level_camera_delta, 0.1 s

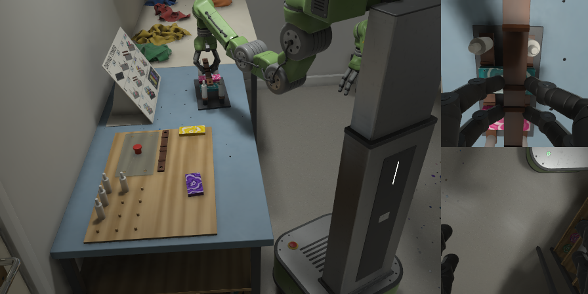R 558 864 1615, 0 100 0, -88 0 -47, 126, tips 18 -74 147, 18 74 147, -18 74 147, -18 -74 147. L -89 738 1585, 0 100 0, -99 0 -12, 19, tips 18 17 146, 18 -18 146, -18 -18 146, -18 17 146. Base. Camera 887, -3 58 81, 100 5 0

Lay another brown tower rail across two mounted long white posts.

R500500500500500500500 L489500519500500500485t500493498i500511496m500511496r500489496 B500500500
